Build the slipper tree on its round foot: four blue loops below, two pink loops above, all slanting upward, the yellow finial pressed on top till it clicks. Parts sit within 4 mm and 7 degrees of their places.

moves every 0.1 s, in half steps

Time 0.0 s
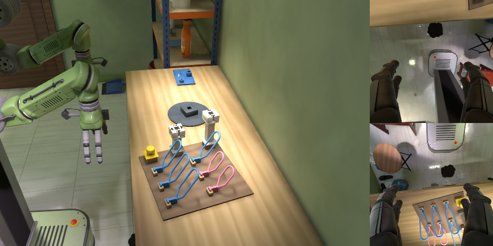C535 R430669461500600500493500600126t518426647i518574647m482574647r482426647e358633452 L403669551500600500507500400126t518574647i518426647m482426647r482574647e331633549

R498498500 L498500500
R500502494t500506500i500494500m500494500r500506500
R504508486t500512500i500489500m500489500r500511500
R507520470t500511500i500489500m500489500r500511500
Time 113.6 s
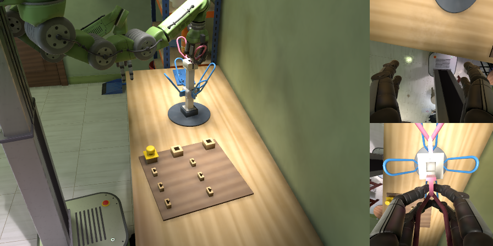C535 R517649583500600503590499544001t518492646i518509646m482505645r482496645e461611534 L433669596500600500532500405126t518574647i518426647m482426647r482574647e364633576

R498504496
R498506496
R498510496
R498512498
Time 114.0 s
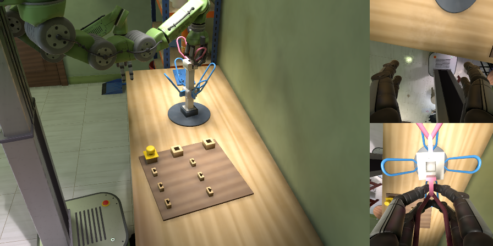C535 R517651583499600503590499544001t518492646i518509646m482505645r482496645e461612534 L433669596500600500532500405126t518574647i518426647m482426647r482574647e364633576

R498516498
R498520498
R496520496
R498516496
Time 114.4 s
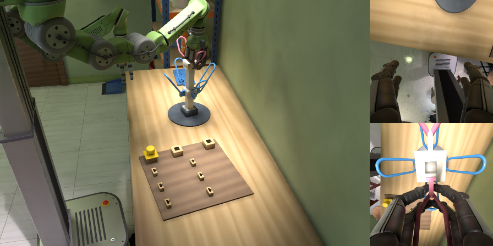C535 R517655583500600503590499544001t518492646i518509646m482505645r482496645e460614533 L433669596500600500532500405126t518574647i518426647m482426647r482574647e364633576

R498514498
R498508498
hold
hold
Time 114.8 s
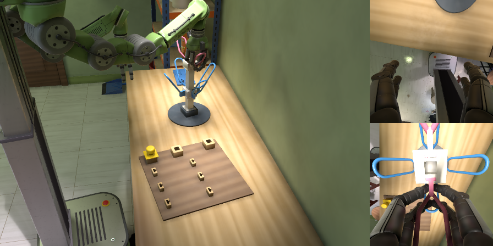C535 R517657583500600503590499544001t518492646i518509646m482505645r482496645e460616533 L433669596500600500532500405126t518574647i518426647m482426647r482574647e364633576

Rt500514493i500478488m500480489r500521488
Rt500499500i500499500m500499500r500501500
R498494498i500501500m500501500r500499500
R498488498t500499500i500501500m500501500r500499500
R498478498t500499499i500501499m500501499r500499499
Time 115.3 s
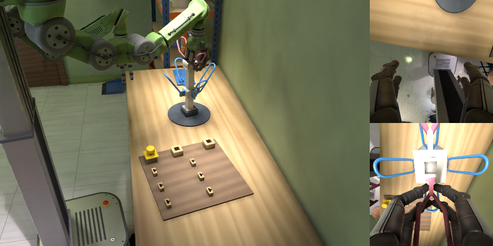C535 R517656583499600503590499544006t518489646i518511647m482508646r482494646e460615533 L433669596500600500532500405126t518574647i518426647m482426647r482574647e364633576

R498468498t500498499i500502499m500502499r500498499
R498458498t500491500i500509500m500509500r500489500
R498448496t500485501i500514501m500515501r500483501
R498438496t500482501i500517501m500520501r500479501
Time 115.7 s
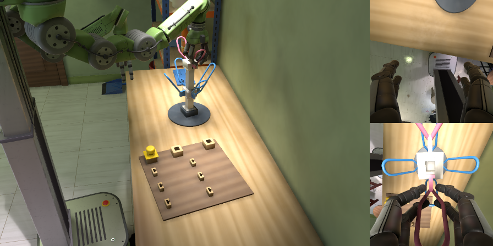C535 R517648583500600503590499544022t518480646i518519646m482515646r482485646e461611534 L433669596500600500532500405126t518574647i518426647m482426647r482574647e364633576

R492434496t500482500i500518500m500521501r500479500
R464446497t500485500i500516500m500518500r500482500
R432468496t500504500i500499500m500499500r500501500
R408498487r500506500
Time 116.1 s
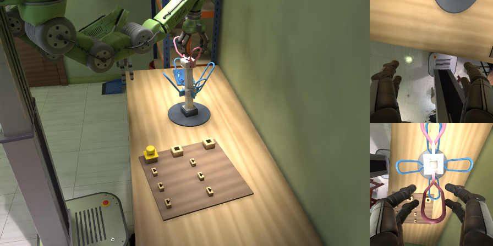C535 R511638583500600503590498544056t518463647i518536647m482536647r482465647e457605533 L434669596500600500532500405126t518574647i518426647m482426647r482574647e364633576

R399522473496502502500m500490500r500507500
R414544448t500503500m500496500
R436554428496502502500m500499500
R459560413498502502500m500501500
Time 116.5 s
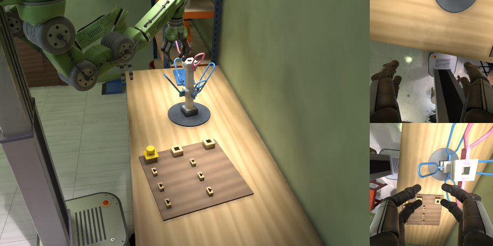C535 R493645574501600502590498543040t518472647i518529647m482527647r482472647e442612523 L433669596500600500532500405126t518574647i518426647m482426647r482574647e364633576

R475562405498504502500
R483562402496504502500
R483562404496504502500
R481560411
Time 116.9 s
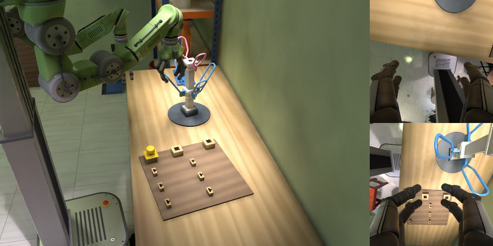C535 R489655557501600502591499541040t518472647i518528647m482528647r482472647e433623509 L433669596500600500532500405126t518574647i518426647m482426647r482574647e364633576

R477562415498504502500
R476564417
R473566415496504500500
R471568415496504500500
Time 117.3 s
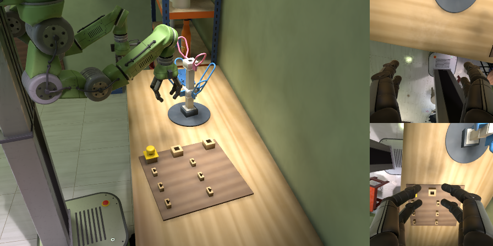C535 R484670538500600501592499539040t518472647i518528647m482528647r482472647e423634498 L433669596500600500532500405126t518574647i518426647m482426647r482574647e364633576

R468570417498504500500
R464572419
R462572423498504500500
R462570429
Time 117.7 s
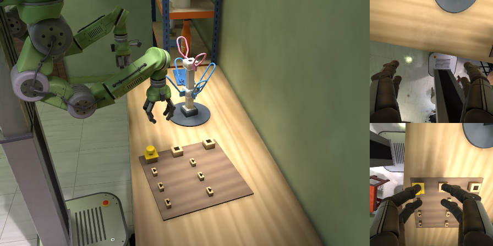C535 R478683523500600501593499537040t518472647i518528647m482528647r482472647e411645488 L433669596500600500532500405126t518574647i518426647m482426647r482574647e364633576

R462566435
R462562443498502500500
R467556453
R477544471500502500500
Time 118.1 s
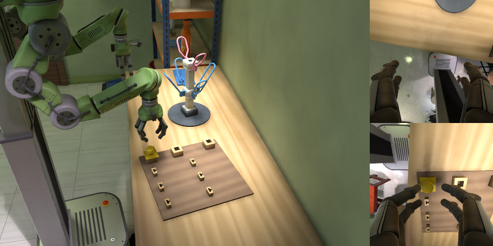C535 R470698509500600500594500535040t518472647i518528647m482528647r482472647e399651483 L433669596500600500532500405126t518574647i518426647m482426647r482574647e364633576

R488532484
R496522494
R498518498
hold
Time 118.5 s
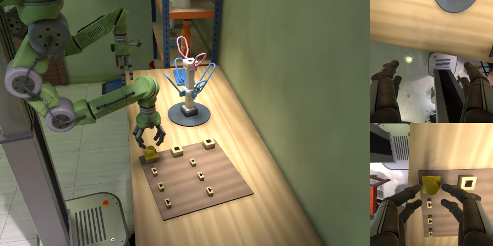C535 R468704507500600500594500535040t518472647i518528647m482528647r482472647e396653482 L433669596500600500532500405126t518574647i518426647m482426647r482574647e364633576

hold
Re498450500
Re498450500
Re498450500
Re498450500
R500500502
Re500452500
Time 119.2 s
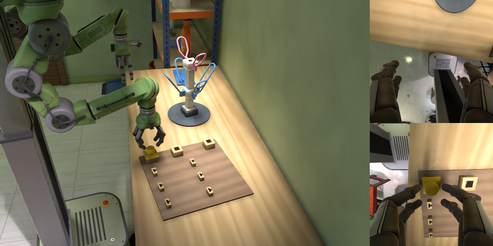C535 R468704507500600500594500534040t518472647i518528647m482528647r482472647e396653482 L433669596500600500532500405126t518574647i518426647m482426647r482574647e364633576

R500500502
hold
R498500500
hold
R498502500
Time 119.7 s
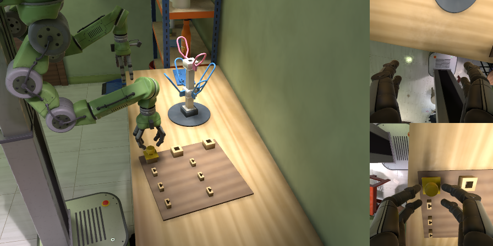C535 R468704507500600500594500534040t518472647i518528647m482528647r482472647e396653482 L433669596500600500532500405126t518574647i518426647m482426647r482574647e364633576

R500508500
R500516498
R498522498
R498528498t500501500i500498500m500498500r500502500
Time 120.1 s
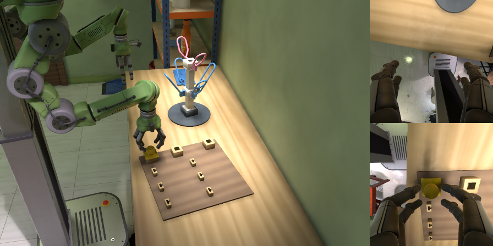C535 R468708507500600500594500534040t518472647i518528647m482528647r482472647e396654482 L433669596500600500532500405126t518574647i518426647m482426647r482574647e364633576

R498530498t500506499i500491498m500492498r500508498
R498526498500500500500t500502500i500497500m500498500r500502500
R498518498t500502500i500498500m500498500r500502500
R498512498t500509497i500487496m500487496r500513496
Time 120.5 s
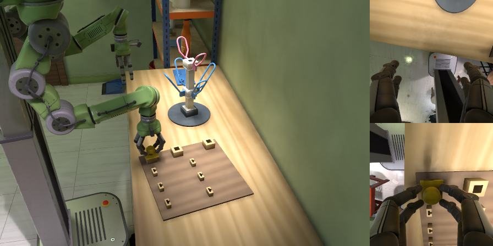C535 R468713507500600500594500535032t518476646i518524646m482524646r482476646e396656482 L433669596500600500532500405126t518574647i518426647m482426647r482574647e364633576

Rt500502500i500498500m500499500r500501500
Rt500504499i500494499m500495499r500505499
Rt500497502i500505502m500505503r500495503
Rt500502501i500499501m500498501r500502501
Rt500503501m500498501r500502501
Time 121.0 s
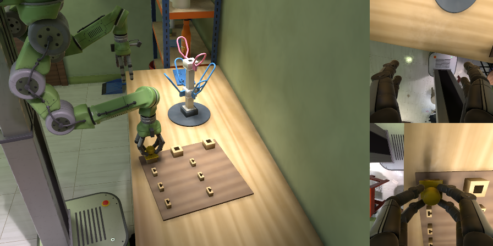C535 R468713507500600500594500535023t518480646i518519646m482519646r482480646e396656482 L433669596500600500532500405126t518574647i518426647m482426647r482574647e364633576

Rt500503499i500495499m500495499r500505499
Rt500510497i500484495m500485495r500515495
R500496500t500502499i500497499m500498499r500502499
R498492500t500505499i500495498m500495498r500505498
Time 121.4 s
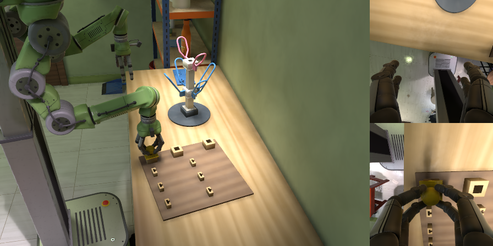C535 R468713507500600500594500535015t518484646i518515646m482515645r482484645e396656482 L433669596500600500532500405126t518574647i518426647m482426647r482574647e364633576

R498486500t500506498i500492497m500493497r500508497
R498478500i500492497
R500474500t500504499i500494498m500494499r500506499
R500474500t500503499i500495498m500496499r500504499
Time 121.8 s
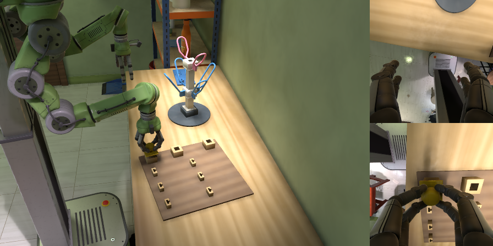C535 R468709507500600500594500535014t518485646i518514645m482514645r482485646e396655482 L433669596500600500532500405126t518574647i518426647m482426647r482574647e364633576

R500478500t500507497i500490496m500491497r500509496
R498486500t500509496i500487495m500487495r500513495
R498492500m500488495
Ri500486495m500487495r500513495
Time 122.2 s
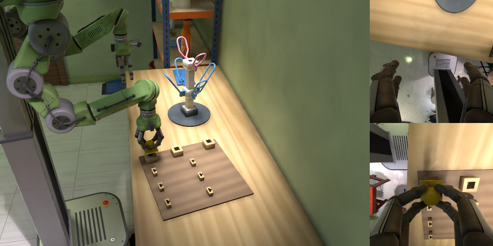C535 R468706507500600500594500535012t519486645i518514645m482513645r482486645e396654482 L433669596500600500532500405126t518574647i518426647m482426647r482574647e364633576

Rm500488495
Ri500487495
Rr500512495
R500492502
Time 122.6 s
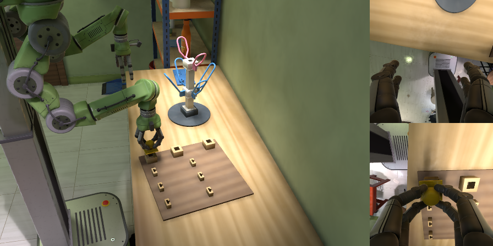C535 R468706507500600500594500535012t519486645i518513645m482513645r482486645e396654482 L433669596500600500532500405126t518574647i518426647m482426647r482574647e364633576

R500482508i500489495m500489496r500511496
R503464522
R507444544
R516430562
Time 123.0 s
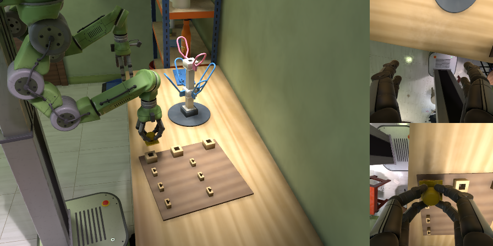C535 R470697514500600500594500535012t519486645i518513645m482513645r482486645e400653483 L433669596500600500532500405126t518574647i518426647m482426647r482574647e364633576

R524422573
R532420573500498502500
R538422569
R546424561500498500500
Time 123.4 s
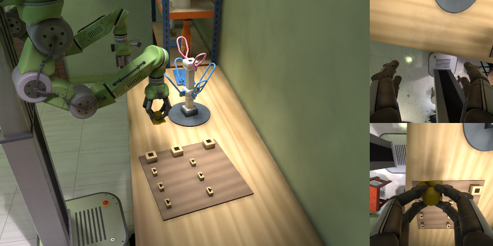C535 R477681528499600499594501535012t519486645i518513645m482513645r482486645e413645490 L433669596500600500532500405126t518574647i518426647m482426647r482574647e364633576

R552426553500498500500
R557426542
R563426534502498500500
R571426526
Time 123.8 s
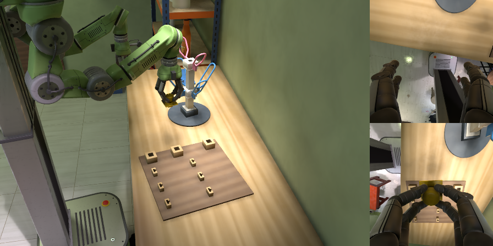C535 R488668536499600499593501536011t519486645i518513645m482513645r482486645e427632499 L433669596500600500532500405126t518574647i518426647m482426647r482574647e364633576

R579424518500496498500
R582422510
R584422504
R584422502502498498500
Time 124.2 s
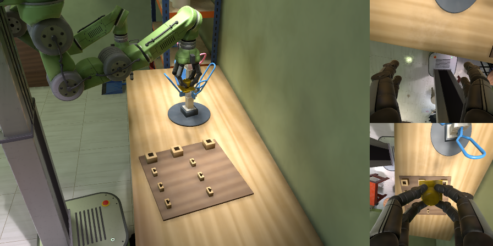C535 R508650539499600499592502538011t519486645i518513645m482513645r482486645e442617506 L433669596500600500532500405126t518574647i518426647m482426647r482574647e364633576

R582422502502496498500
R576418510
R569414524500498498500
R549416547500498498500
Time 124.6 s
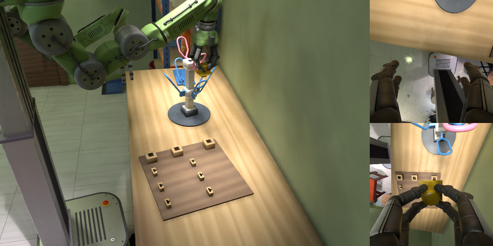C535 R523633543498600499592502540011t519486645i518513645m482513645r482486645e457600511 L433669596500600500532500405126t518574647i518426647m482426647r482574647e364633576

R526422571500496498500
R503434590
R485450602e508440558 Le502502500
R471468607
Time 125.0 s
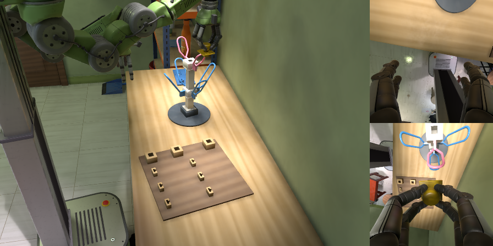C535 R524621562498600498591502541011t519486645i518513645m482513645r482486645e463584522 L433669596500600500532500405126t518574647i518426647m482426647r482574647e364633576

R463484609
R459502607i501489496m501490496r501511496
R457518605i501489496m501490496r501511496e490514562
R459542597502498500500i501489496m501490496r501512496e488530556
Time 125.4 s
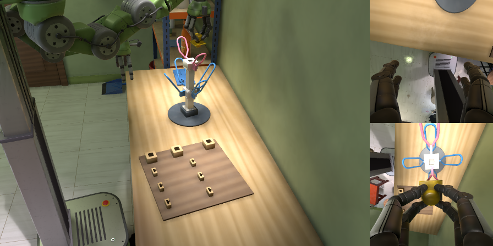C535 R516622584499600498591502541012t519486645i518513645m482513645r482486645e462582535 L433669596500600500532500405126t518574647i518426647m482426647r482574647e364633576

R462566583t499507498i501489496m501490496r501511496e487546548
R470580561i501489496m501490496r501511496
R481578537i501489496m501490496r501511496
R490566514t499507497i501491496m501491496r501510496
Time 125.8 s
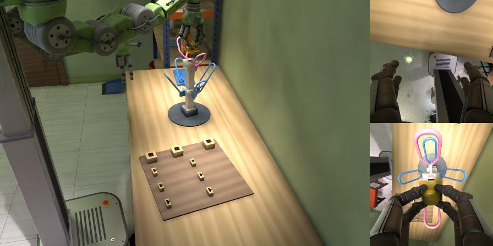C535 R511637596498600498591502542012t519486646i518513645m482513645r482486645e460591542 L433669597500600500532500405126t518574647i518426647m482426647r482574647e364634576

R494546502t499506498i501492497m501492497r501509497
R496528498t499505498i501493497m501493497r501507497
R496518498i501493497m501494497r501507497
R496512496t500504498i501494498m501494498r501507497
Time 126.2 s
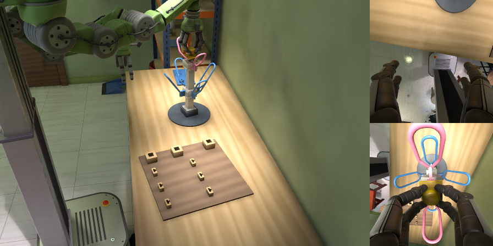C535 R511642596499600499591502542012t518485646i518514645m482514645r482486645e459597543 L433669596500600500532500405126t518574647i518426647m482426647r482574647e364634576

R498504496i501494497m501494497r501506497
Rt500505498i501492497m501492497r501507497
Rt499507497i501490496m501490496r501509496
Rt499508496i501488495m501488495r501512495
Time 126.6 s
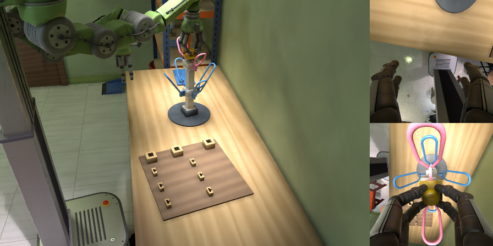C535 R511643596499600499591502542012t518486645i518514645m482514645r482486645e459597542 L433669596500600500532500405126t518574647i518426647m482426647r482574647e364634576

Rt499509496i501487495m501487495r501513495
Ri501486495m501487495r501513495
R496498494t500510496i501485494m501485494r501515494
Ri501485494m501485494r501515494
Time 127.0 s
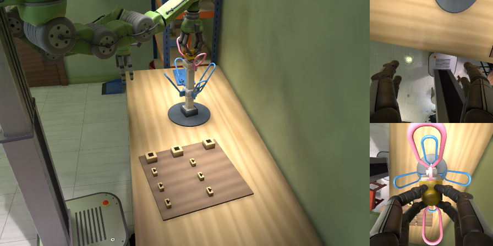C535 R511643596499600499591502542011t519486645i518513645m482513645r482487645e459598542 L433669596500600500532500405126t518574647i518426647m482426647r482574647e364634576

Ri501486493m501486494r501514494
Ri500486494
R498498496
Rt500508497i500487495m500488495r500513495
R498498496502502500500
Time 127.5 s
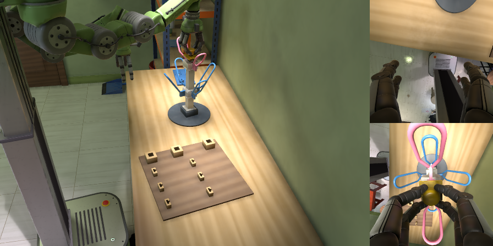C535 R511643596499600499591502542011t519486645i518513645m482513645r482486645e459598542 L433669596500600500532500405126t518574647i518426647m482426647r482574647e364634576

R496500498502504500500
R496502498
R498504498500502500500i500488495r500512495
R498504496t499507497m500489495
